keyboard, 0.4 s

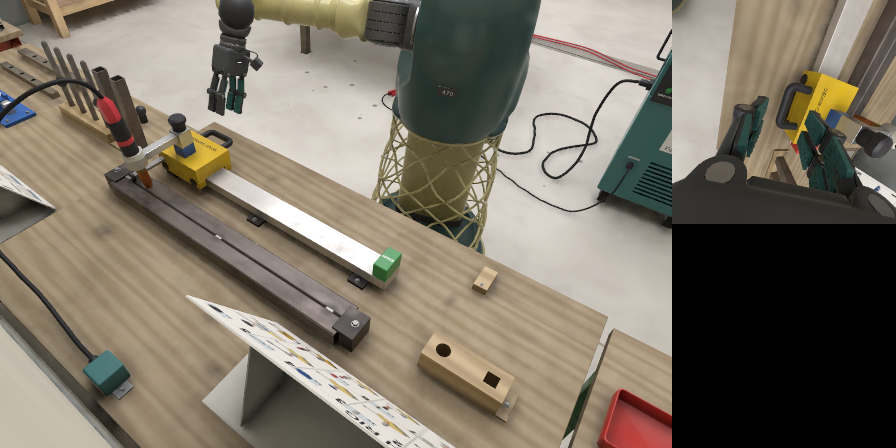R -283 615 1042, -21 93 -31, -55 -37 -75, 50. Base. Camera 1611, 1 71 70, 100 -1 0

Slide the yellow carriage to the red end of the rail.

> d8 r32 w10
